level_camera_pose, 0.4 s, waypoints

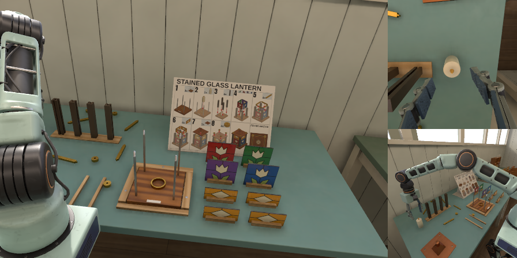R -611 516 959, -1 100 1, -98 -1 -19, 70. Base. Camera 657, 4 51 86, 100 -8 0
R347629490499600501402499481070 B500500500

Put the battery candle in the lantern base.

R347646489500600501402500481070
